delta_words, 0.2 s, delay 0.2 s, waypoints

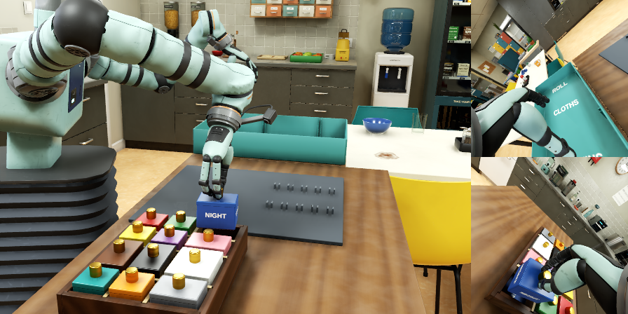R -27 301 805, 0 100 -1, -38 -1 -92, 9, tips 11 28 105, 20 52 106, 2 48 103. L 15 197 1542, 0 100 0, -99 0 -12, 81, tips 13 10 103, 18 -89 104, 3 -90 105. Base. Camera 438, 0 28 96, 100 -1 0

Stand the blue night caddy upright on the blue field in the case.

R left 1 down 1 tipaway 0 close 9t500511497i499494498m501495498 L right 0 tipaway 0 B500501500
